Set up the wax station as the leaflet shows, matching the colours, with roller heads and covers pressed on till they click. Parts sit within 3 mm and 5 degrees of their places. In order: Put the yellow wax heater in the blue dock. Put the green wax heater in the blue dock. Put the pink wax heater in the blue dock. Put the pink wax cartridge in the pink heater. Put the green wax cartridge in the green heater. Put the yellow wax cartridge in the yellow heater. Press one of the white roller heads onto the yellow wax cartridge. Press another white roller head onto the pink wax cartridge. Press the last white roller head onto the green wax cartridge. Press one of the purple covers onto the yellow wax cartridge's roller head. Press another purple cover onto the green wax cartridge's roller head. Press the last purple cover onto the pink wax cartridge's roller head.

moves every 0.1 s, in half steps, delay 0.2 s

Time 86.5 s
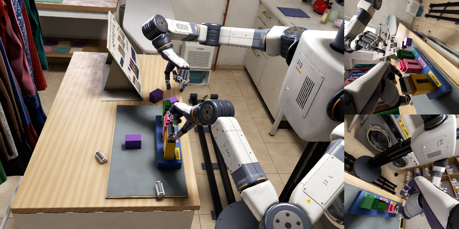C538 R514644471491591459598500478018t515524624i515570625m507543574r490541566l478539560e550622543 L512659428444583497511504401036t514489624i515418625m506456573r490460565l479461557e572641334

R490498540503534501500 L517456503t500502500i500498500
R489496538503538501500 L490464502499490498500
R490496535502540499500 L450480501498480496500
R489498534500540500500 L412504501499472494500
R489498534500540500500 L391520502500470496500
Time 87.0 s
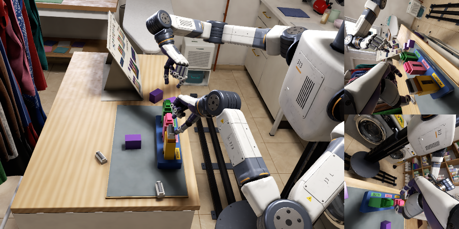C538 R511644480479591465587501450018t515524624i515570625m507543574r490541566l478539560e558621553 L511650428445583494517504402038t514490624i515417625m506456574r490460566l479461559e568637336

R489498534502538499500e537488538 L383532503500470496500
R490496531503538501500 L384538502498472496500
R492496530503538501500 L385544500498472496500
R492498530500540500500 L387550499499474498500
R490496531500540500500 L388558501501474497500
